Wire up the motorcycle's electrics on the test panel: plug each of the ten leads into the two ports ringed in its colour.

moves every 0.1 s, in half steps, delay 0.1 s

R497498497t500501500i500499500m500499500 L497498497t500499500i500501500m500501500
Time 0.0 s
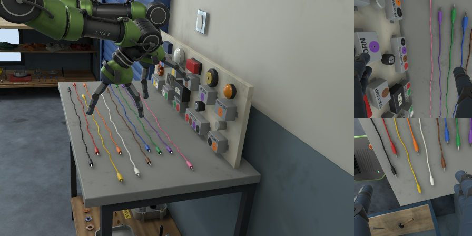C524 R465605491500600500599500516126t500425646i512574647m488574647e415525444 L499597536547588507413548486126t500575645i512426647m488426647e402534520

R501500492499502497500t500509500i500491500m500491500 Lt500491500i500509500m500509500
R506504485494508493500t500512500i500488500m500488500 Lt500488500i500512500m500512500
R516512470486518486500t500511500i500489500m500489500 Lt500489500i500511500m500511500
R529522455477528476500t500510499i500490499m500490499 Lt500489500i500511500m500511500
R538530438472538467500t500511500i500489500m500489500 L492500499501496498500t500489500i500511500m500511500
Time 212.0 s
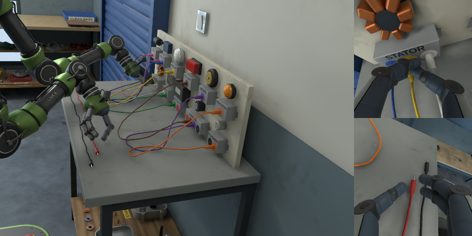C524 R449634508523557421424460449019t500482645i512518646m488518647e386623470 L481634659569560539517539409000t500503641i512505643m488488647e377612597

Lt500474481i500520486m500531483
hold
Lt500474482
L509496504i500518487
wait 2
L502496501
L495496496
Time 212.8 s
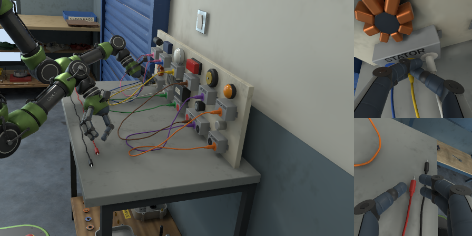C524 R450634508523557421424460449019t500482645i512518646m488518647e386623470 L481634660569561539517539409000t500503641i512506642m488488647e378611597

L493496495
L493496495
L499496497
L504496500t500478486i500515490m500527486
Lt500483490i500511493m500523489
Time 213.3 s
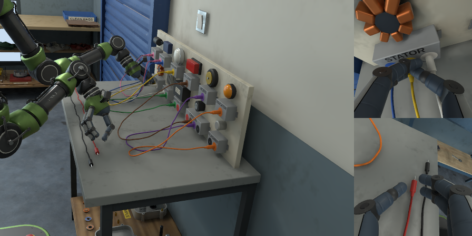C524 R450635508523557421424460449019t500482645i512518646m488518647e386623470 L481634660570560539517539410000t500503641i512506643m488487647e377612596

Lt500488494i500507496m500518492
Lt500486492i500509494m500520491
Lt500482490i500512492m500523490
Lt500479487i500515490m500526488
Lt500477484i500518487m500528485
L503498499t500488493i500509495m500515494
Lt500501500i500499501m500501500
L495492496t500502500i500498501m500499500
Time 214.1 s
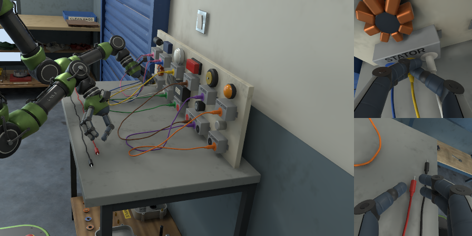C524 R450635508523557421424460449019t500482645i512518646m488518647e386623470 L481634660570560539517539409000t500503641i512505643m488487647e377612597

L486480492t500503501i500497500m500497500
L464456483t500504500i500497499m500496499
L439422475t500510502i500487500m500493499
R497498497 L416388468500496500500t500510504i500483502m500496500
L404364466500490500500t500511504i500483503m500499500
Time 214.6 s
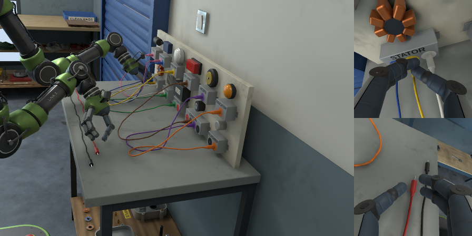C524 R450635508523557421424460449019t500482645i512518646m488518647e386623470 L477628658570560539517539410000t500506641i512500643m488483647e375613595

L396364465502476501500
L391382465502458501500t500504501i500495501
L389414471502440501500i500497501
L389450475503430499500t500502501
L392482480503424499500
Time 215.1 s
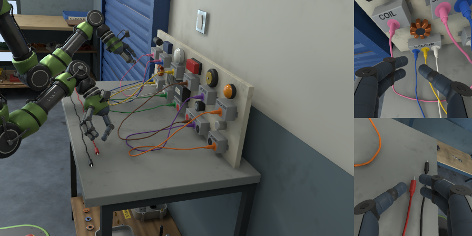C524 R450635508523557421424460449019t500482645i512518646m488518647e386623470 L454604652558560555538540417019t500518645i512483646m488482647e366618588

L398506485503422499500
L405522490503420499500
L410534492503420499500
L413540496503420497500
L413542496503422497500
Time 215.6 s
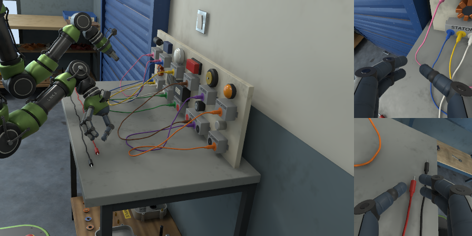C524 R450634508523557421424460449019t500482645i512518646m488518647e386623470 L436606651525559577573540445020t500519645i512483647m488482647e358622577

L409546496503422499500
L402550497503422499500
L393560498504426500500
L384572499504434500500
L387582498503450499500
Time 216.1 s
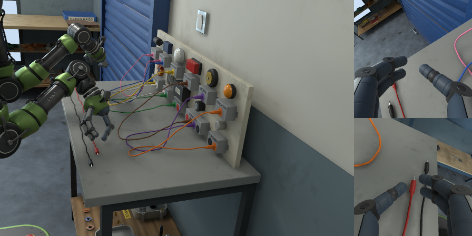C524 R450635508523557421424460449019t500482645i512518646m488518647e386623470 L414617651479557579592540495020t500519645i512483647m488482647e346624568

L400588497502468501500
L422582497
L448564496
L469542496500498500500
L486522499
